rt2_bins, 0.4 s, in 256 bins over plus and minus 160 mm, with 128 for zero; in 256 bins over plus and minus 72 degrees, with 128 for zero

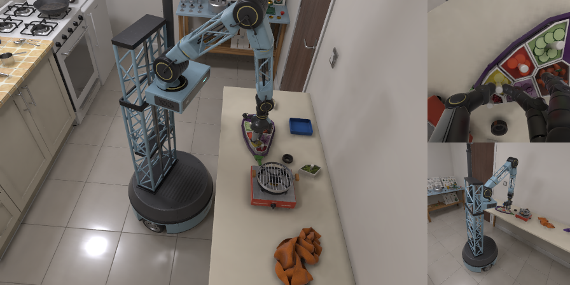R 538 71 72, 1 5 -100, 14 99 5, 9, tips 0 -17 175, 30 95 176, 0 15 177, -30 95 176. Base. Camera 732 -1133 1278, -24 65 -72, 92 40 5

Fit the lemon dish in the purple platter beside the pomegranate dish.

0 128 128 125 128 128 128 255 128 128 128 128 128 128 128 128 128 128 128 128 128 128 128
